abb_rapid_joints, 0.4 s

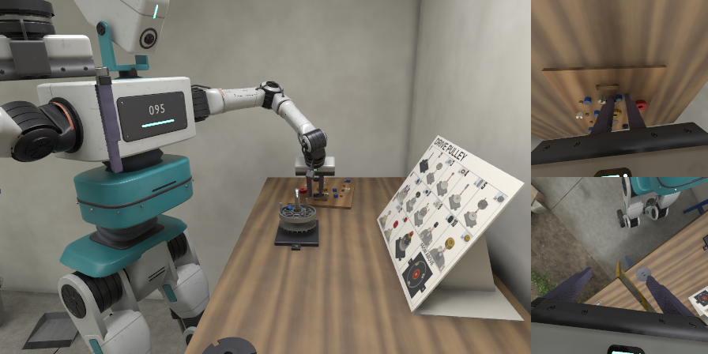R joints 143 71 -105 113 -58 115 -106, 320 -339 1160, 0 1 -100, 44 90 1, 128. L joints 99 72 -123 108 -112 93 -30, 345 512 849, -19 50 -85, -94 -34 0, 25. Torso joints 363. Camera 765 -570 1273, -48 83 -30, 87 49 -5
T_ROB_R: MoveAbsJ [142.9,70.5,-104.6,113.0,-58.0,114.9,-106.3], vmax, fine, tool0;
T_ROB_R: g_MoveTo 128.0;
T_ROB_L: MoveAbsJ [98.6,71.8,-123.2,108.2,-112.2,93.2,-29.9], vmax, fine, tool0;
T_ROB_L: g_MoveTo 24.8;
Set_torso [363.2];

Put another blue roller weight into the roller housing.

T_ROB_L: MoveAbsJ [98.5,71.7,-123.2,108.2,-112.3,93.1,-29.8], vmax, fine, tool0;
T_ROB_L: g_MoveTo 6.8;
